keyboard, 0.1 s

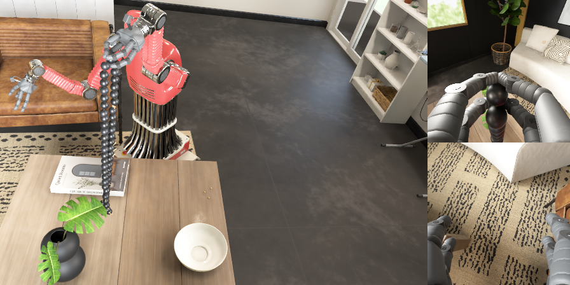R -921 1263 1601, -49 81 -32, -55 0 84, 126, tips 18 -74 147, 18 74 147, -18 74 147, -18 -74 147. L -252 586 1018, -49 37 -79, -85 0 52, 0, tips 19 4 144, 18 -5 145, -18 -7 144, -18 2 145. Camera 1488, 10 65 75, 99 -16 0

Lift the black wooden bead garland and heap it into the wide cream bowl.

-
